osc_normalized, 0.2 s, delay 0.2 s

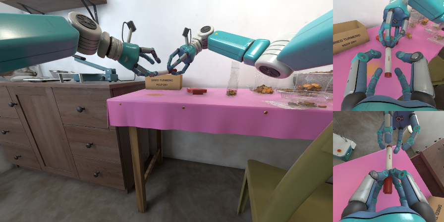R 574 -335 121, 14 78 -62, 94 -31 -18, 9, tips 0 -5 123, 6 0 122, 0 18 123, -19 0 122. L 570 -252 123, 10 -94 -31, -68 -29 67, 46, tips 0 30 123, 30 0 123, 0 -30 123, -30 0 123. Camera 160 -50 91, 80 -51 -30, -54 -84 0

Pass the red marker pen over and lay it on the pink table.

[0.000, 0.000, 0.000, 0.000, 0.000, 0.000, 1.00, 0.000, 0.000, 0.000, 0.000, 0.000, 0.000, 0.000, 0.000, 0.000, 0.006, 0.000, 0.000, -0.005, 0.004, -0.014, 0.000, 0.000, 0.000, 0.53, 0.000, -0.022, 0.000, -0.022, 0.000, 0.001, 0.000, 0.022, 0.001, 0.022, 0.000, 0.001]
